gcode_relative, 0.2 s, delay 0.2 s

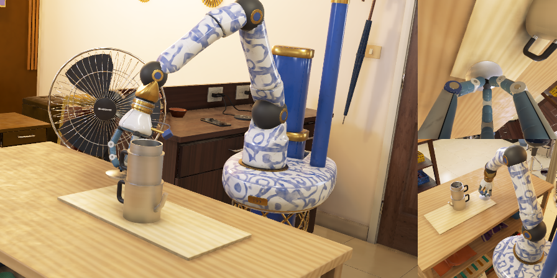R 484 -276 88, 27 -16 -95, 88 -36 31, 11, tips 0 -13 146, 11 6 146, -13 7 146. Base. Camera 1831 441 512, -92 -33 -22, -35 93 10

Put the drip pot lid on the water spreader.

G91 G1 X10.8 Y10.4 Z44.8 A-0.2 B0.4 C3.0 S0.0
M100 (thumb) 0.0 2.8 -2.1
M100 (index) -3.0 -1.0 -2.0
M100 (middle) 3.9 -2.7 -2.9
